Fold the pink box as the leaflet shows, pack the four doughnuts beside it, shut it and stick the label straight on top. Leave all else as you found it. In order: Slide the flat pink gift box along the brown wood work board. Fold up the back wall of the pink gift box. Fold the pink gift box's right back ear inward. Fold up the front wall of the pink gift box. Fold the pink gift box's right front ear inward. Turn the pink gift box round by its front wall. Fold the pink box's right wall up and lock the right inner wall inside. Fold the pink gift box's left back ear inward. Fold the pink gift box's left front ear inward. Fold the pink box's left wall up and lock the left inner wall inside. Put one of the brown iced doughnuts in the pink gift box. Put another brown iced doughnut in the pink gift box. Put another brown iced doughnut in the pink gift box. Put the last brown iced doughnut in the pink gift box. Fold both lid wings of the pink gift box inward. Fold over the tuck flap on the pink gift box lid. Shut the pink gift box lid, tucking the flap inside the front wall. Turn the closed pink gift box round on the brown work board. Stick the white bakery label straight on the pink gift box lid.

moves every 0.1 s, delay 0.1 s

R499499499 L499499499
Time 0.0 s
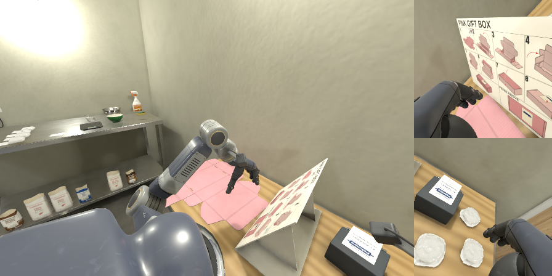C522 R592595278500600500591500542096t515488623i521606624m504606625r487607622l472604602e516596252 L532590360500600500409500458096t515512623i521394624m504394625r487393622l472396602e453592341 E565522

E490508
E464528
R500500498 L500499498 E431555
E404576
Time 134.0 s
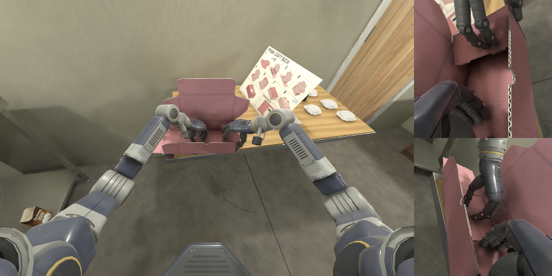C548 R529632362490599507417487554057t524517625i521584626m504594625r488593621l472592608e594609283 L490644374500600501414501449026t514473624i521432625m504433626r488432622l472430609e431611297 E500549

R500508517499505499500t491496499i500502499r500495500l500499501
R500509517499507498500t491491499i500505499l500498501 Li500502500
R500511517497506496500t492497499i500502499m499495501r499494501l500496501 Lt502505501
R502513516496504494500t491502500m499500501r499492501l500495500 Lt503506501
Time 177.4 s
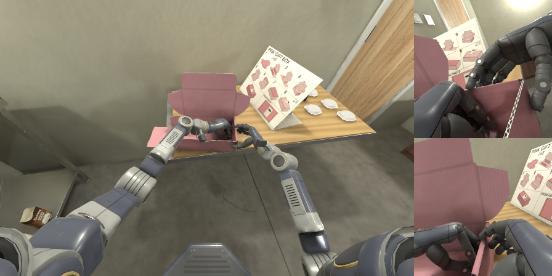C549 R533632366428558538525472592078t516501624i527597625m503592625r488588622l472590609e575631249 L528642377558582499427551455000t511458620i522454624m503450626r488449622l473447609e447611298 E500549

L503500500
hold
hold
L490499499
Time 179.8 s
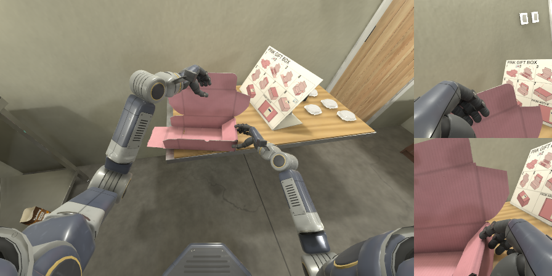C549 R533632367428558538526472592079t516502624i527598625m503592625r488588622l472590609e575631249 L500575379556576532489546412032t515477624i521430625m504430625r488429622l472427609e430607299 E500549

L520489542497486497500t500504500i500496500m501496500r500496500l500496500
L521501546497487497500t500503500i500497500
L520509543498487498500m500498500
L512522523
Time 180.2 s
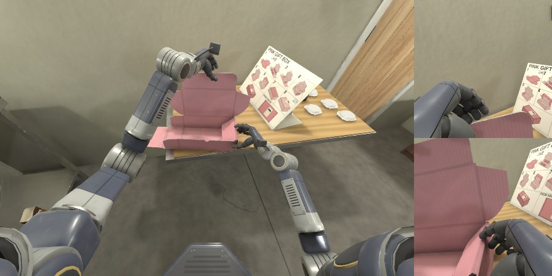C549 R533632367428558538526472592079t516502624i527598625m503592625r488588622l472590609e575631249 L508570397551576539508541409039t515480624i521426625m504426625r488425622l472423609e441595309 E500549

L504532502500497500500e499516491
R498502501495498500500 L498525494
R497497502493498499500e516493514 L498509495
R497495501495500493500 L500501497
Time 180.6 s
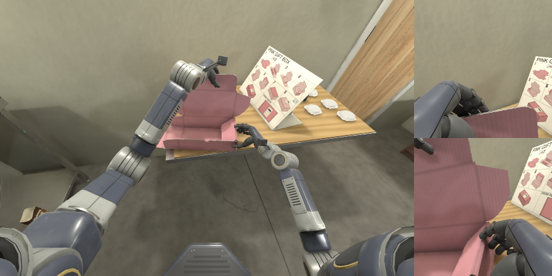C549 R533632367428559536524474593078t515501624i527597625m503592625r488588622l472590609e576631249 L510580399549576542513541410040t515481624i521426625m504426625r488425622l472423609e444598308 E500549

R496495500497501487500 L500501498
R495495499498501485500 L499500495501500500500
R495494499499501484500 L498499491l500501500
R494494499498501484500 L499499489
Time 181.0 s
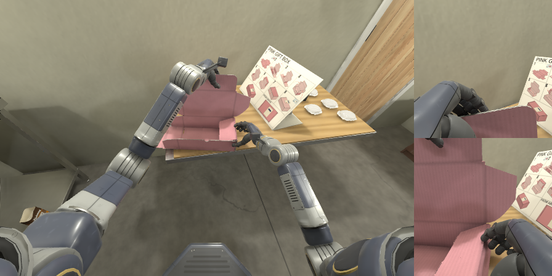C549 R532630366440572535521472594078t515501624i522596625m503592625r488588622l472590609e579629253 L510580397549576542513542410040t515481624i521426625m504425625r488425622l472423609e444599306 E500549

R495494500498501485500 L499499490501500499500
R497496500499500490500 L499499494
hold
Ri500499500m501499500r500499500l500499500
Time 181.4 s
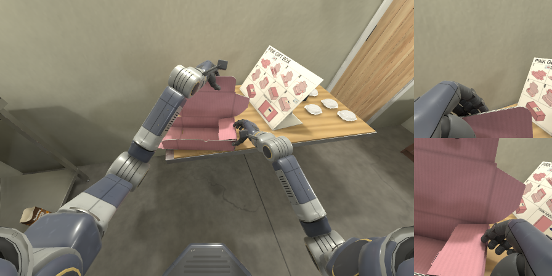C549 R532628366454583533517471594076t515502624i521594626m503592625r488588622l472590609e581627259 L510580394550575543513542410040t515481624i521426625m504425625r488425622l472423609e443601305 E500549

R499500498500500500500
hold
R499499499
Rt500502501
R498498500
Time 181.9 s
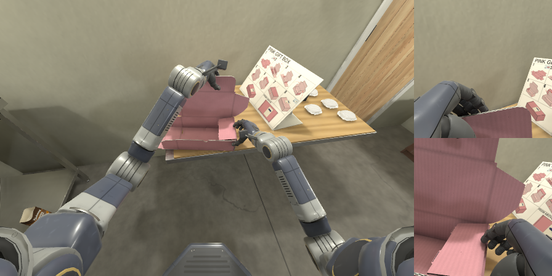C549 R532628366455583533517471594075t515502624i521594626m504592625r488587622l472589609e580627259 L510580394550576543513542410040t515481624i521426625m504425625r488425622l472423609e443601305 E500549

R497497501
R497499501
R497502500
R496504499 Ll500499500
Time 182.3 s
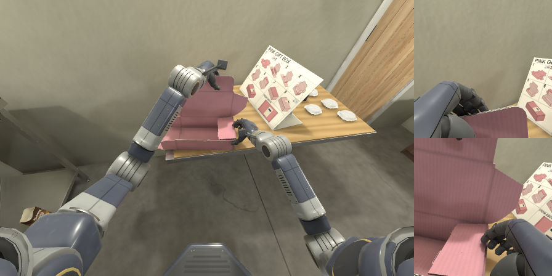C549 R531628367455583533517471594074t515503625i521594626m504591625r488587622l472589609e581627260 L510580394550576543513542410040t515481624i521426625m504425625r488425622l472423609e443601305 E500549

R495504499
R495504500
R495506500
Ll500501500
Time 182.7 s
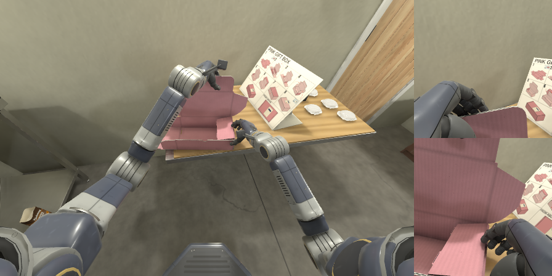C549 R530629367455582534517470594074t515503625i521594626m504591625r488587622l472589609e580628260 L510580394550575543513542410040t515481624i521426625m504425625r488425622l472422609e443601305 E500549

hold
hold
R498503500
R499500500
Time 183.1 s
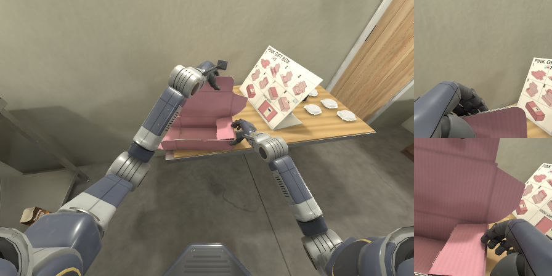C549 R529629368455582535517470594075t515503625i521594626m504592624r488587622l472589609e579628260 L510580395550575543513542410040t515481624i521426625m504425625r488425622l473423609e443601305 E500549

R499498500e508495507
R499496501e507495507
hold
R499497499
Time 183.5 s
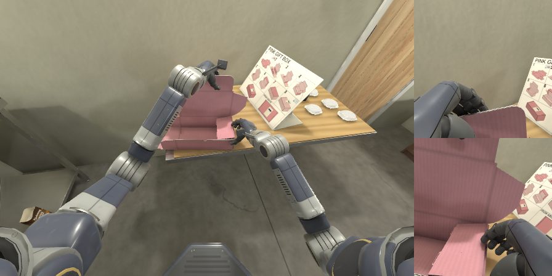C549 R529628368455583534517471594075t515503625i521594626m504591625r488587622l472589609e581627261 L510580394550576543513542410040t515481624i521426625m504425625r488425622l473423609e443601305 E500549

hold
hold
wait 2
R500499498
R499498498
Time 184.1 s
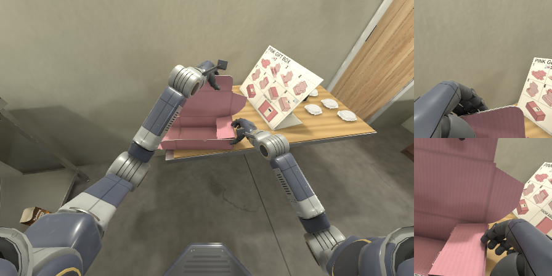C549 R529628367455583533517471594075t515503625i521594626m504591625r488587622l472589609e581626262 L510580394550576543513542410040t515481624i521426625m504425625r488425622l473423609e443601305 E500549

R499498498
hold
hold
hold
R499501499504500499500
